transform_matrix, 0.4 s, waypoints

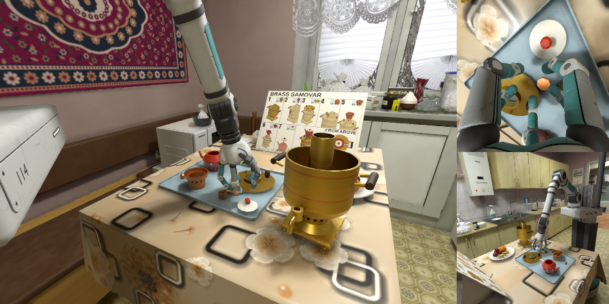R 579 209 800, 21 -8 -98, -45 88 -17, 58, tips 0 -37 146, 35 -11 147, 22 30 147, -22 30 147, -35 -12 146. Base. Camera 249 -301 1135, 45 82 -35, 87 -49 -3
matrix: -0.868 -0.452 0.206 0.579 -0.476 0.876 -0.082 0.209 -0.143 -0.169 -0.975 0.800; gripper: 0.058; thumb: 0.000 -0.037 0.146; index: 0.035 -0.011 0.147; middle: 0.022 0.030 0.147; ring: -0.022 0.030 0.147; little: -0.035 -0.012 0.146
base: 0.000 0.000 0.000

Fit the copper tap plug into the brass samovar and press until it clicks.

matrix: -0.710 -0.670 0.217 0.580 -0.697 0.714 -0.073 0.214 -0.106 -0.203 -0.973 0.800; index: 0.036 -0.012 0.147; middle: 0.023 0.030 0.147; little: -0.036 -0.012 0.147
